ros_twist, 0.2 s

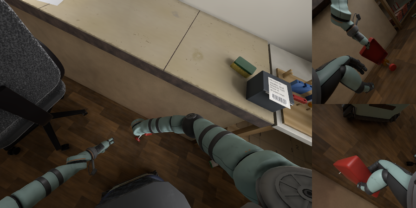R 517 -152 260, 51 -52 -69, -35 61 -72, 2, tips 11 28 103, 16 44 103, 5 42 102. L 461 68 269, 13 -23 -97, -49 83 -26, 35, tips 12 -15 104, 18 -63 105, 4 -63 105. Base. Head -22 36. Camera 317 -32 1057, 38 -30 -88, -33 -93 18

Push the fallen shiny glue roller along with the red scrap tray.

right_twist: {linear: {x: 0.004, y: 0.035, z: -0.003}, angular: {x: -0.02, y: 0.06, z: -0.03}}
right_gripper: {position: 0.000}
right_thumb: {thumb_x: 0.000, thumb_y: 0.000, thumb_z: 0.000}
right_index: {index_x: 0.000, index_y: 0.000, index_z: 0.000}
right_middle: {middle_x: 0.000, middle_y: 0.000, middle_z: 0.000}
left_twist: {linear: {x: 0.000, y: 0.000, z: 0.000}, angular: {x: 0.00, y: 0.00, z: 0.00}}
left_gripper: {position: 0.035}
left_thumb: {thumb_x: 0.000, thumb_y: 0.000, thumb_z: 0.000}
left_index: {index_x: 0.000, index_y: 0.000, index_z: 0.000}
left_middle: {middle_x: 0.000, middle_y: 0.000, middle_z: 0.000}
cmd_vel: {linear: {x: 0.000, y: 0.000}, angular: {z: 0.00}}
head: {pan: 0.00, tilt: 0.00}
